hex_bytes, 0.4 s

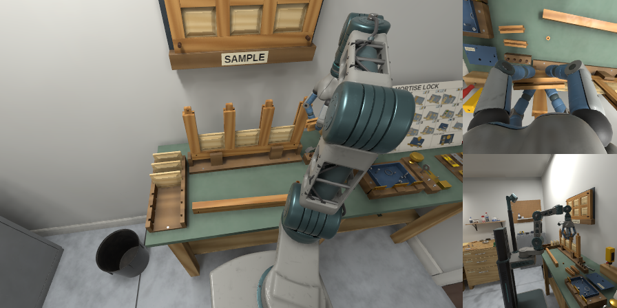R 295 423 518, 0 100 1, -86 0 51, 33, tips 0 -25 155, 28 0 157, 0 27 157, -24 0 155. Base. Head -9 49. Camera 655, 0 75 66, 100 0 0

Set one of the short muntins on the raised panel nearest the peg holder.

72FBCA57D81D8068E4E0D8008008007FE80D7FE80D7FE8007FB80D801800800800800800
